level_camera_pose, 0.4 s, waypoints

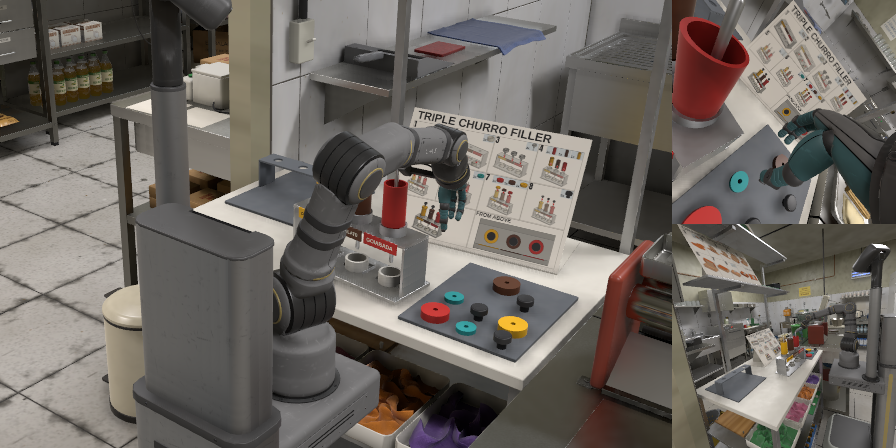R 247 714 1621, 0 100 0, 44 0 90, 49, tips 13 8 105, 20 70 106, 5 70 105. Base. Camera 890, 1 41 91, 100 -3 0
R562678655500600500544500590049t500500500i500500500m500500500 B500500500

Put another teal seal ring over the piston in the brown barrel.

R567713651500600500545500589049t500501500i500499500m500499500
